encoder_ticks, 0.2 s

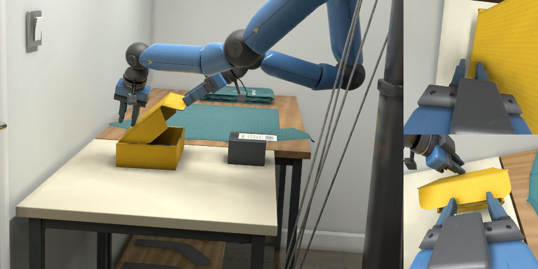R joints -19 -20 125 -17 -54 21, 473 -135 183, 80 3 -60, 3 -100 0, 70. L joints -23 39 50 18 -68 -72, 650 -98 116, 20 -40 -89, -98 -2 -21, 27. Torso joints 758. Base. Camera 262 1841 510, 8 -97 -21, -99 -9 4
1830,1823,3471,1854,1429,2286,70,1785,2488,2611,2252,1272,1231,27,758,0,0,2048

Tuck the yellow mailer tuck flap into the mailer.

1831,1819,3420,1833,1498,2311,71,1784,2490,2600,2255,1275,1230,28,758,0,0,2048
